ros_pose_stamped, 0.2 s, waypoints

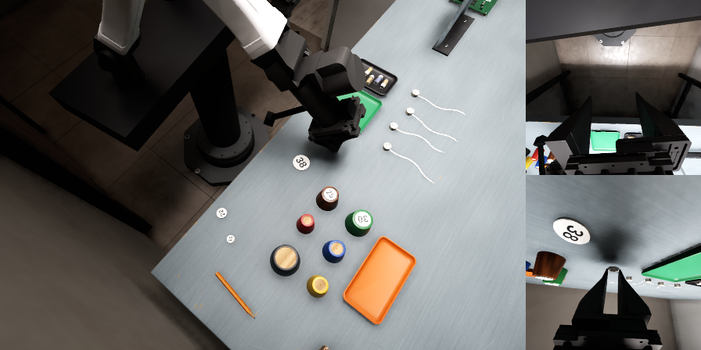R 558 -207 31, 64 11 -76, -18 98 -1, 18. L 265 -10 107, 3 -2 -100, 2 100 -2, 75. Camera 605 -557 611, -23 33 -92, 86 52 -3
right_pose: {position: {x: 0.5576, y: -0.2069, z: 0.0313}, orientation: {x: -0.086, y: 0.934, z: 0.026, w: 0.347}}
right_gripper: {position: 0.0178}
left_pose: {position: {x: 0.2645, y: -0.0098, z: 0.1074}, orientation: {x: 0.008, y: 1.000, z: -0.010, w: 0.017}}
left_gripper: {position: 0.0750}

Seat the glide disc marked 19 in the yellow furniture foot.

right_pose: {position: {x: 0.5681, y: -0.2280, z: 0.0559}, orientation: {x: -0.087, y: 0.931, z: 0.027, w: 0.353}}
right_gripper: {position: 0.0141}
